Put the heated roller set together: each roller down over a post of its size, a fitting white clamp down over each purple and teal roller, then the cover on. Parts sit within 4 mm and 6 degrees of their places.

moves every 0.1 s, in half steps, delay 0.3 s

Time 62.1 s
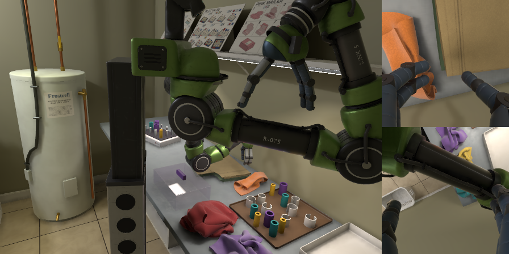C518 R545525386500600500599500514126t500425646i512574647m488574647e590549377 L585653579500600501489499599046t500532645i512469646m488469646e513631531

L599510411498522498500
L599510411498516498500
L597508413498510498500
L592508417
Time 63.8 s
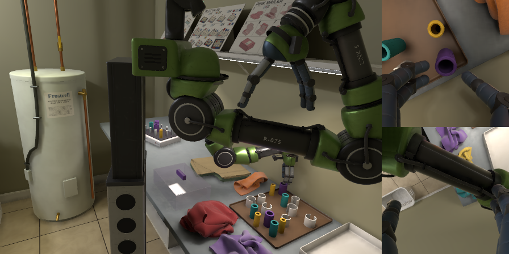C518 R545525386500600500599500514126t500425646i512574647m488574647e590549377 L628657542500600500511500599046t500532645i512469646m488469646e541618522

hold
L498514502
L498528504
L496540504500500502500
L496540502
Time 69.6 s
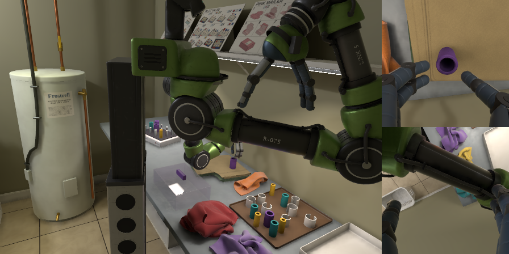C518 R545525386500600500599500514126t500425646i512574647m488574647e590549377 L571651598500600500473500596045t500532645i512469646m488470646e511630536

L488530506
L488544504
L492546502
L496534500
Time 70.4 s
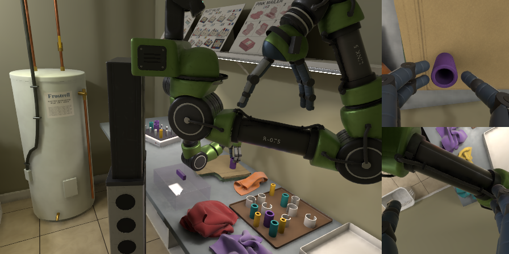C518 R545525386500600500599500514126t500425646i512574647m488574647e590549377 L570659598500600500473500596045t500532645i512470646m488470646e508631535

Lt500496500i500504500m500505500
Lt500499500i500501500m500501500
Lt500495498i500503499m500503499
Lt500491497i500506498m500507498
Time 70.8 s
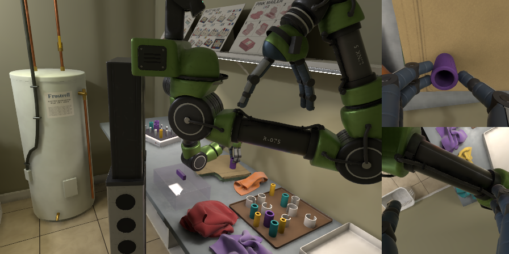C518 R545525386500600500599500514126t500425646i512574647m488574647e590549377 L570660598500600500473500596033t500526645i512475646m488475646e507632534

L498496500t500489497i500508498m500509498
L498480502i500508498
L494460504t500490497i500509498m500510497
L482430517
L467408531
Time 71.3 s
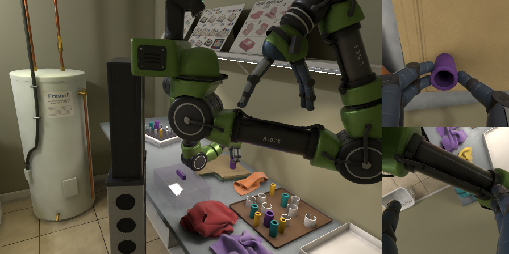C518 R545525386500600500599500514126t500425646i512574647m488574647e590549377 L570660598500600500473500596030t500524645i512476646m488476646e507632534

L446402554
L426414570500498500500
L410436585500496500500
L403456593500494500500
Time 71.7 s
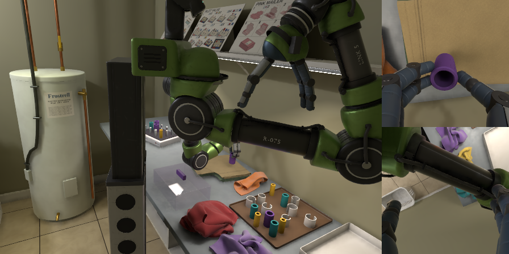C518 R545525386500600500599500514126t500425646i512574647m488574647e590549377 L568650601500600500473500596030t500523645i512477646m488476646e509631537

L401474597
L399482599500496502500
L399490597500496502500
L399492599502496500500
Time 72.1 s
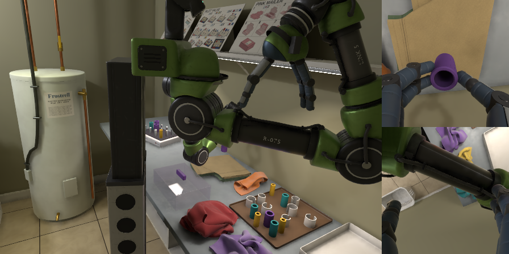C518 R545525386500600500599500514126t500425646i512574647m488574647e590549377 L554638614500600500472500596030t500523645i512477646m488476646e509629544

L399496597502496500500
L397496597502496500500
L397496597502496500500
L397498597502496500500
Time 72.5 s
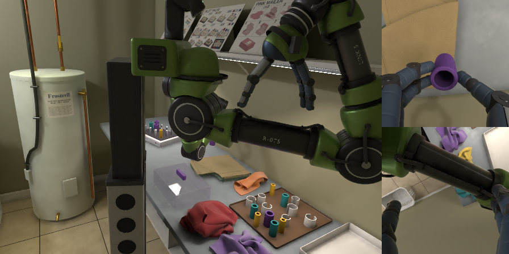C518 R545525386500600500599500514126t500425646i512574647m488574647e590549377 L537635631500600499469501595030t500523645i512477646m488476646e506627552

L399500597502496500500
L399500597502496500500
L401502595502496500500
L405504591
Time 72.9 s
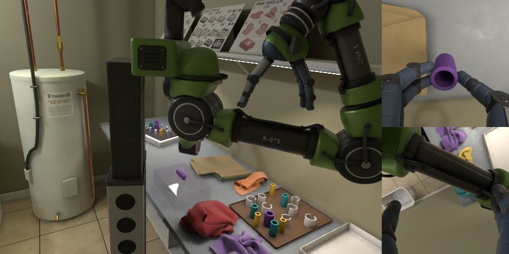C518 R545525386500600500599500514126t500425646i512574647m488574647e590549377 L519635648500600500467501594030t500523645i512477646m488476646e501624562

L422504572
L443504552502498500500
L469502527
hold
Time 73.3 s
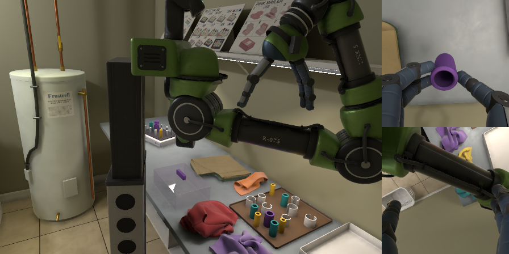C518 R545525386500600500599500514126t500425646i512574647m488574647e590549377 L502636665500600499465501594030t500523645i512477646m488476646e496619572

hold
hold
L498498498
B500501500
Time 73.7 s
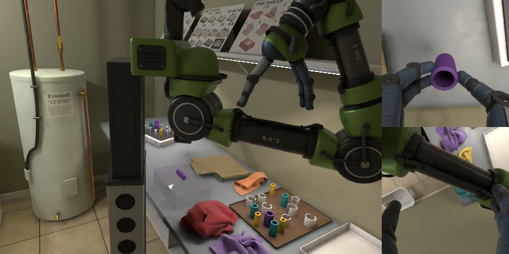C518 R545524387500600500599500514126t500425646i512574647m488574647e590549377 L495637672500600500464500593030t500523645i512477646m488476646e493616577

B497507500
B493518500
B487532501
B483544502
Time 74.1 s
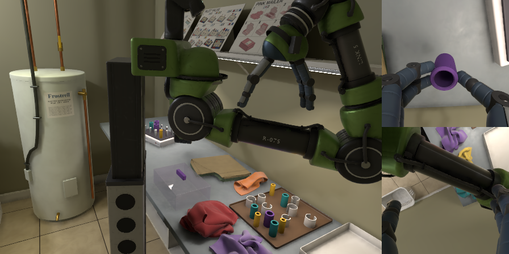C518 R545525386500600500599500514126t500425646i512574647m488574647e590549378 L495637672500600500464500593030t500523645i512477646m488476646e493616577

L492508512498500500500 B479552502
B478557501
B478557501
B479554502
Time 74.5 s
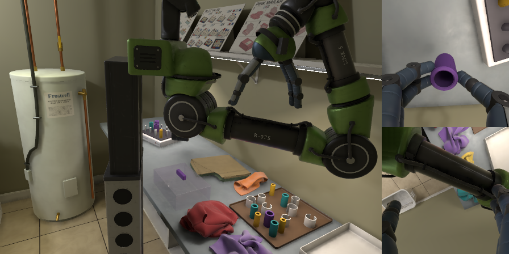C518 R540525396499600501599501514126t500425646i512574647m488574647e584549389 L489636681500600501464499593030t500523645i512477646m488476646e486616588

B481547502
B485538501
B490526501
B495513501
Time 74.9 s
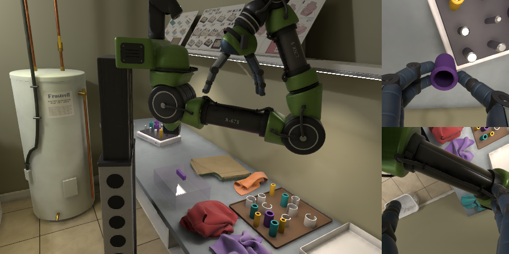C518 R526524421500600499599500514126t500425646i512574647m488574647e572549411 L474637706500600500464500593030t500523645i512477646m488476646e474616610

hold
hold
hold
hold
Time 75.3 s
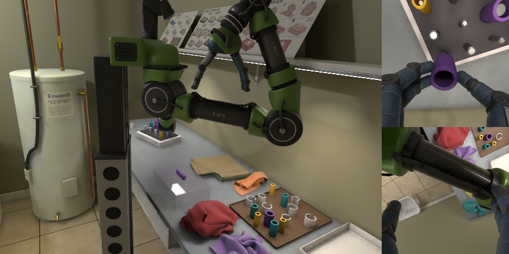C518 R520524432500600500599500515126t500425646i512574647m488574647e566550422 L467637717500600500463500593030t500523645i512477646m488476646e467616621

hold
hold
hold
hold
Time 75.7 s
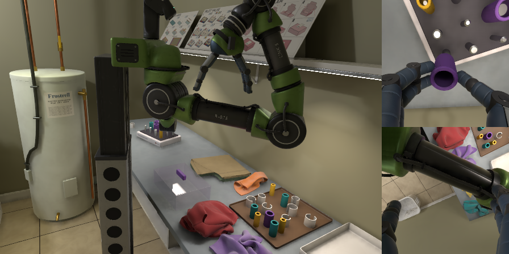C518 R521525430499600500599501515126t500425646i512574647m488574647e566549422 L468636715500600500463500593030t500523645i512477646m488476646e467616621

hold
hold
hold
hold
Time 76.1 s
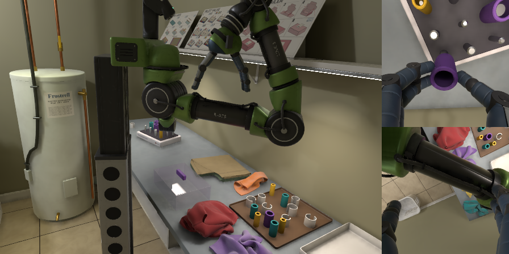C518 R520524432500600500599500515126t500425646i512574647m488574647e566549423 L468637716500600500463500593030t500523645i512477646m488476646e467616621

L500514500
L504526500
L504536500
L502538500
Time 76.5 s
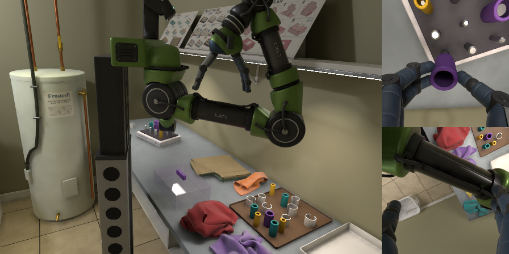C518 R521525431500600500599500515126t500425646i512574647m488574647e566549423 L468637716500600500463500593030t500523645i512477646m488476646e467616621

L500544498
L498550498
L498552498
L498550498
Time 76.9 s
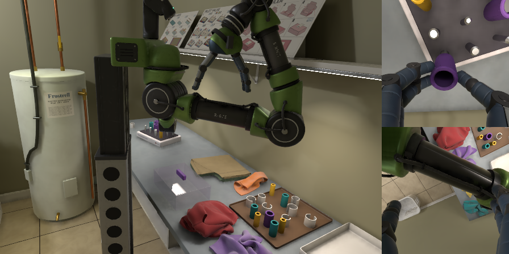C518 R521525431500600500599500515126t500425646i512574647m488574647e566549423 L469642716500600500463500593030t500523645i512477646m488476646e467617620

L498536498
L500524498
hold
hold
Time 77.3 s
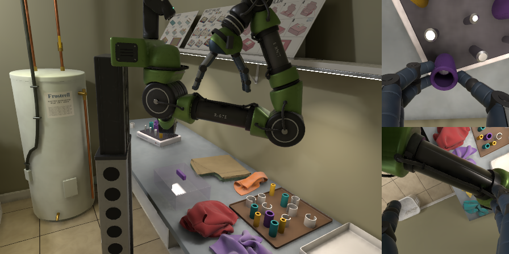C518 R521525431500600500599500515126t500425646i512574647m488574647e566549423 L469651716500600500463500593030t500523645i512477646m488476646e467618617

L498500498
hold
hold
L498498498t500495499i500504499m500505499
